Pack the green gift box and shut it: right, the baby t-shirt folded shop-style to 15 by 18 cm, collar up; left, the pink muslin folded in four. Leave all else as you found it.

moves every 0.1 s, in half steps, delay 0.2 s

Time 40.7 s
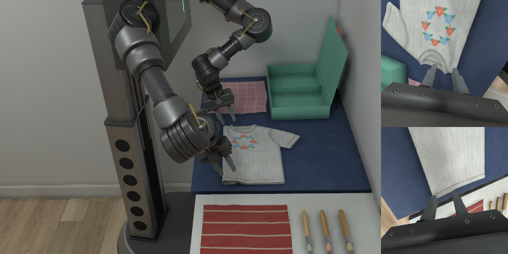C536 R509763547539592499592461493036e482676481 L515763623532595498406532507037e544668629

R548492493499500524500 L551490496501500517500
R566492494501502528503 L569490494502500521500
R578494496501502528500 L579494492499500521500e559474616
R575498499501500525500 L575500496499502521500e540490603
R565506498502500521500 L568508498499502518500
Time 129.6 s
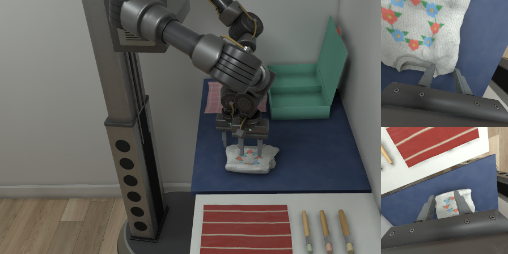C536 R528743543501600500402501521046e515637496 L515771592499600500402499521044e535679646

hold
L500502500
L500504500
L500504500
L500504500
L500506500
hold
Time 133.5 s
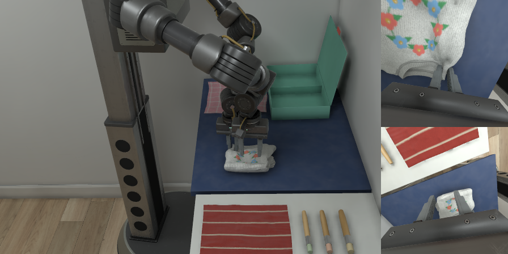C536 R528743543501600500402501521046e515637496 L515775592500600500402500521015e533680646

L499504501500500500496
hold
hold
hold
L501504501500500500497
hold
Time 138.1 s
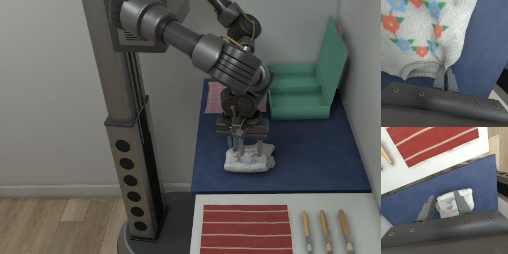C536 R528743543501600500402501521046e515637496 L515775592500600500402500521005e533680646

L505458527
L505446535e536478529
L506440541e547462523
L506438544e554446515
L506440547e556436511
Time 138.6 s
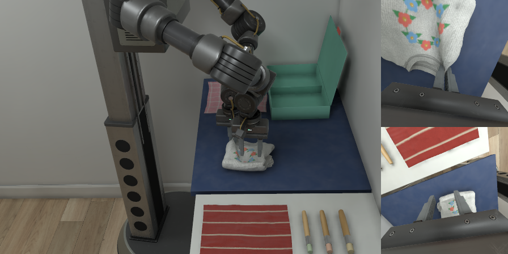C536 R528743543501600500402501521046e515637496 L516767598500600499402500521005e538678651

L507442548e554430510
L507444551e551426510
L507444554e548422510
L509444555e546418510
L510446556e541420514
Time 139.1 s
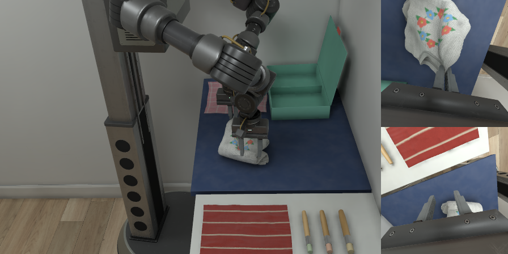C536 R528743543500600500402500521046e515637496 L518752609500600499402500521005e552662655

L510448556
L512448558
L512450560
L512454558
L510462551
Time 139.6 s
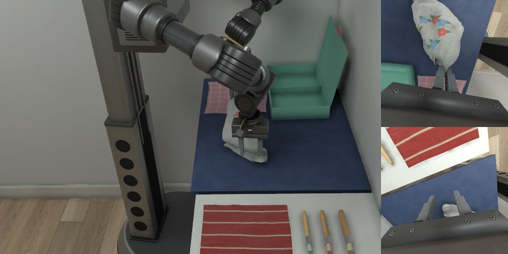C536 R528743543500600500402501521046e516637496 L521738624500600500402500521005e562645661

L508472535
L505484521
L502492510
hold
hold
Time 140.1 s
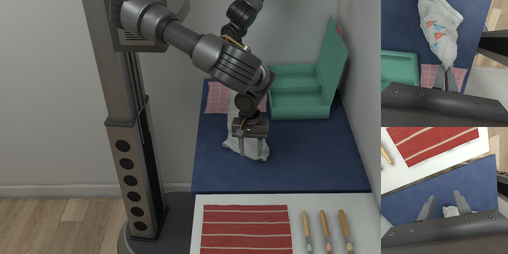C536 R528743543501600500402501521046e515637496 L523729635500600500402500521005e566638672

hold
hold
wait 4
R497500509
R494500519501502501500
R490502537503506500500
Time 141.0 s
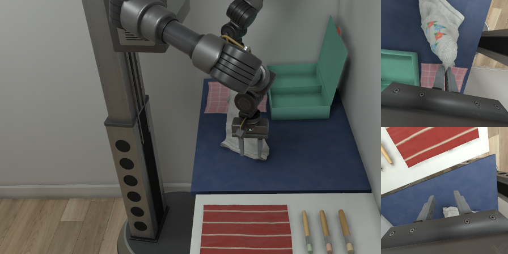C536 R528743544501600500402501521046e516637496 L523729635500600500402500521005e566637671

R487504551503510500500
R482508566504512498500
R480510571504512498500
R480514571504512498500
R481518570504514498500
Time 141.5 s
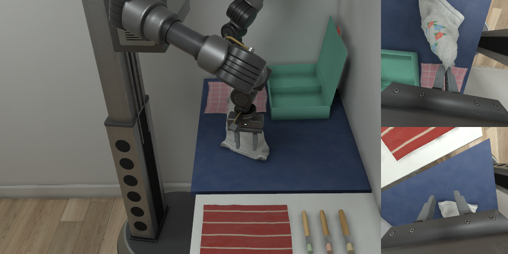C536 R524745557501600503404500529046e520642503 L523729635500600500402500521005e566637671

R481520567506514497500
R481522567506514497500
R481524564504514498500
R481524561504514498500
R482526557504512498500
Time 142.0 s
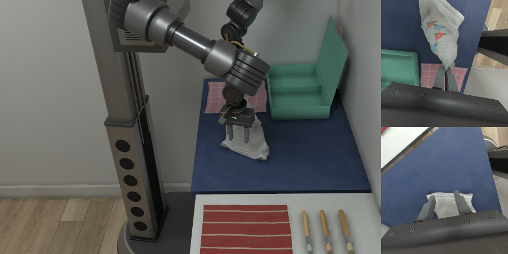C536 R520749573503600506408500540046e523650513 L523729635500600500402500521005e566637671

R482528557504512498500
R481536559504510498500
R481540559506510497500e494542550
R482546554504510498500e489544544
R484546546504510498500e484544537
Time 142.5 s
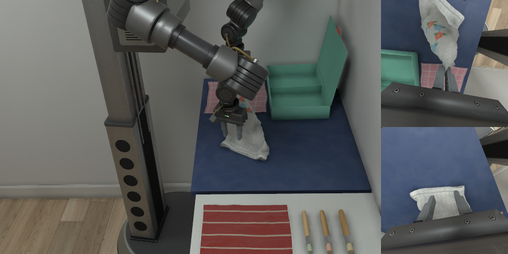C536 R515757588505599509413500549046e524660525 L523729635500600500402500521005e566637671

R490544534504508498500
R495538520503506497500
R499532510501504499500
R500526506
R500516503
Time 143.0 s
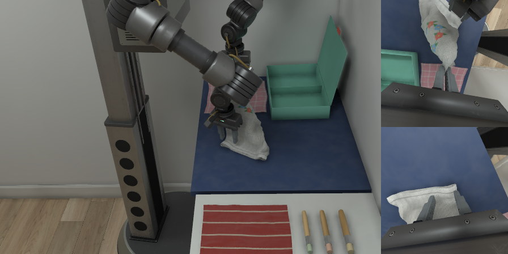C536 R512768598507599511417500555046e520671534 L523729635500600500402500521005e566637671

R499510501
hold
hold
hold
R500500500
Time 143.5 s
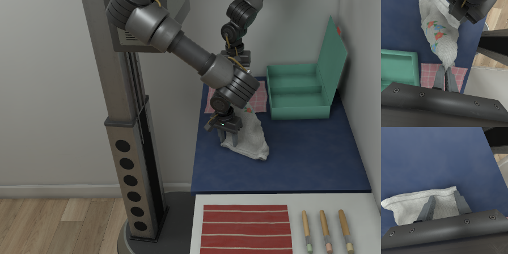C536 R512772598507599512417500556046e519673535 L523729635500600500402500521005e566637671

R501502501
R501504501
R500506500
hold
R500504500
R500504500
R499504501
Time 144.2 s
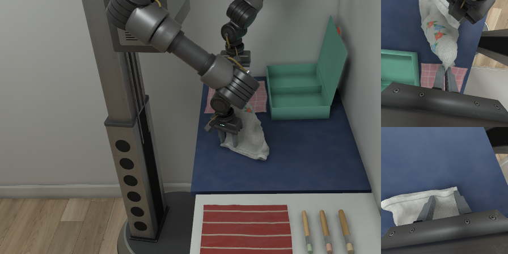C536 R513773598507599512417500556046e518674535 L523729635500600500402500521005e566637671

R500504503
R501504501
R500506500500500500492
hold
R500504500
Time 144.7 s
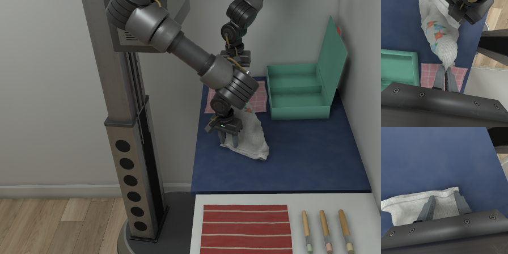C536 R513774598507599512417500556046e518674535 L523729635500600500402500521005e566637671

R501504501
hold
R500504500
R500504500500500500497
hold
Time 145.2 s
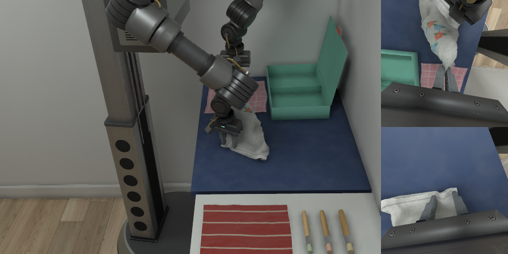C536 R513775599507599512417499556038e518674536 L523729635500600500402500521005e566637671

hold
hold
R500504500499500499496
hold
hold
R501504499
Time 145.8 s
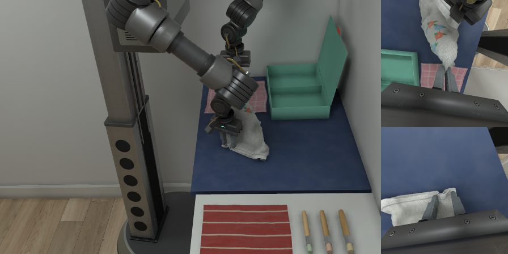C536 R513775599507599511417499556031e518674536 L523729635500600500402500521005e566638671

R501504499500500500496
hold
hold
hold
R501504499500500497495
hold
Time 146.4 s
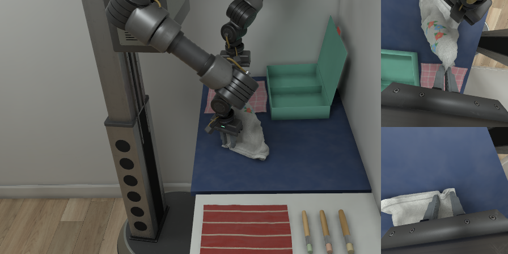C536 R513775599507599512417499556027e518674536 L523729635500600500402500521005e566638671

R501504499500500500500
hold
R501504499500500500497
hold
hold
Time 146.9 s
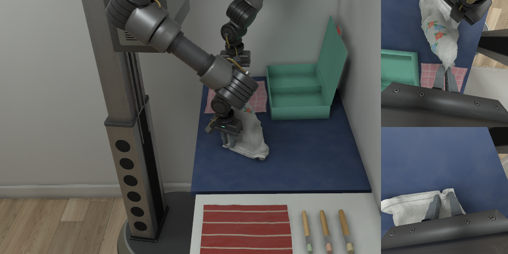C536 R513775599507599512417499556022e518674536 L523729635500600500402500521005e566637671

hold
R501504499499500499494
hold
hold
hold
R501504499500500500497
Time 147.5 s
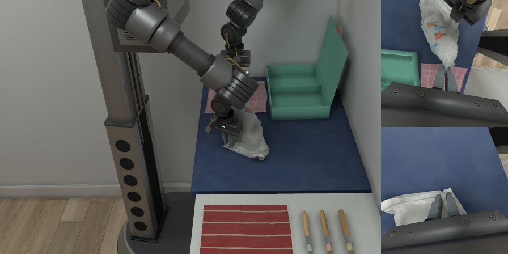C536 R513775599507599512417499556014e518674536 L523729635500600500402500521005e566637671

hold
hold
hold
R499504499499500499496
hold
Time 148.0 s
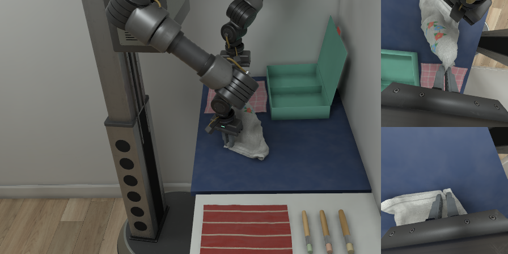C536 R513775599507599512417499556012e518674536 L523729635500600500402500521005e566637671

hold
hold
R501506499500500500497
hold
R500504497
